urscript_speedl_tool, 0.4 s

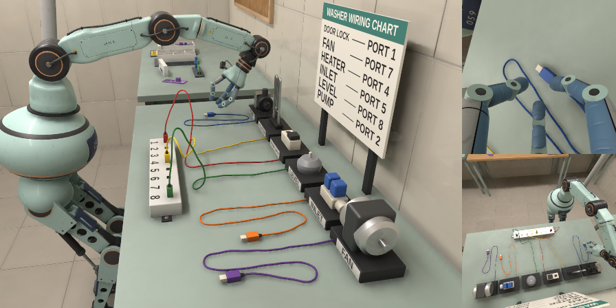R -54 474 1404, -61 78 -14, 77 62 16, 32, tips 0 -24 146, 21 12 147, -21 12 147. Base. Camera 536, 0 45 90, 100 0 0

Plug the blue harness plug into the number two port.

speedl(in_tool([0.005, 0.003, 0.016, 0.07, 0.01, -0.01]), a=5)
rq_move(198)
set_thumb([0.000, 0.000, 0.000])
set_index([0.000, 0.000, 0.000])
set_middle([0.000, 0.000, 0.000])
set_base([0.000, 0.000, 0.000])
